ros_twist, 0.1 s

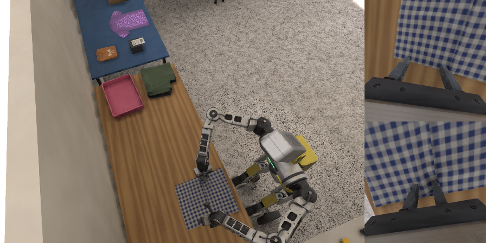R 450 -136 796, -1 22 -97, 100 3 0, 31. L 545 115 835, 28 -23 -93, -96 1 -29, 72. Base. Camera 682 345 2393, -13 -51 -85, -94 33 -5

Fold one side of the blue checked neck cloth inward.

right_twist: {linear: {x: 0.000, y: 0.000, z: 0.000}, angular: {x: 0.00, y: 0.00, z: 0.00}}
right_gripper: {position: 0.031}
left_twist: {linear: {x: 0.010, y: 0.001, z: 0.013}, angular: {x: 0.00, y: 0.00, z: 0.00}}
left_gripper: {position: 0.072}
cmd_vel: {linear: {x: 0.000, y: 0.000}, angular: {z: 0.00}}
